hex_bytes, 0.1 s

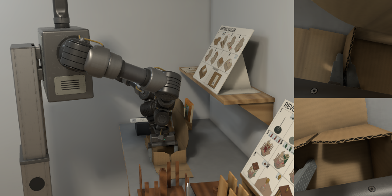R 59 698 1657, 2 100 0, -99 2 -12, 109. L 81 690 1845, 40 91 5, 11 0 -99, 3. Base. Camera 711, -1 23 97, 100 3 0

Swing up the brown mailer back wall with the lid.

8008008008008008000407F57FF8167F98027F3F5E800800800
